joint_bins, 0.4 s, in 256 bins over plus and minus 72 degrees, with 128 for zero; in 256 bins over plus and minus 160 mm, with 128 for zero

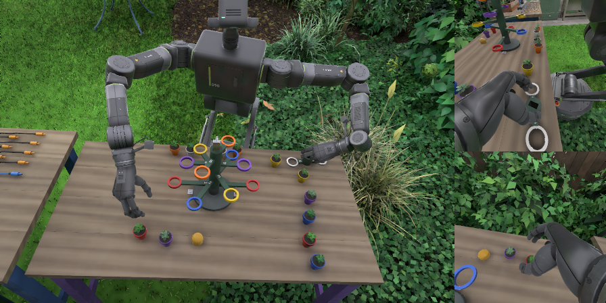R joints 113 23 -111 57 -72 40 -141, 734 -101 194, -1 42 -91, 100 1 0, 58, tips 15 10 124, 24 83 125, 6 84 125, -10 40 66, -21 39 59. L joints 94 107 -103 101 136 -82 -63, 227 439 74, -44 -30 -85, -56 83 -1, 58, tips 15 -10 124, 24 -83 125, 6 -83 125, -10 -41 66, -21 -39 60. Torso joints 177. Base. Camera 1155 214 998, -66 -11 -74, -24 97 7

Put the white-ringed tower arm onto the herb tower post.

128 128 128 128 128 128 128 155 128 128 128 128 128 128 128 128 128 128 128 128 128 128 128 128 128 128 128 128 128 127 155 128 128 128 128 128 128 128 128 128 128 128 128 128 128 128 128 128 128 128
